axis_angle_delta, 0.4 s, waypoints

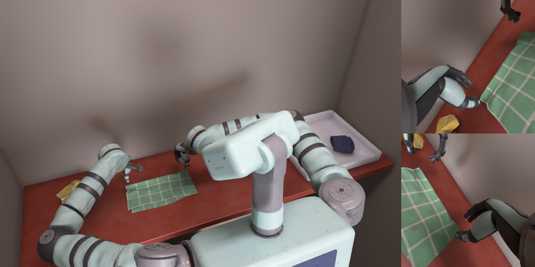R 577 31 86, 0 0 -100, 97 26 0, 33, tips 13 17 105, 18 62 106, 3 62 105. L 596 234 80, 0 0 -100, -96 26 0, 33, tips 13 -17 105, 18 -63 105, 3 -63 106. Base. Camera -274 274 947, 73 -27 -63, -35 -94 -1

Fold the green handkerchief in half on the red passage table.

right position: -5.8 1.1 4.2; rotation: 0.01 0.01 1.00 17.2; gripper: 3.4; thumb: 0.0 -0.1 0.0; index: 0.0 0.0 0.0; middle: 0.0 0.0 0.0
left position: -2.9 -1.5 4.8; rotation: 0.00 -0.01 -1.00 17.1; gripper: 3.4; thumb: 0.0 0.1 0.0; index: 0.0 0.0 0.0; middle: 0.0 0.0 0.0
base: 0.0 0.0 0.0
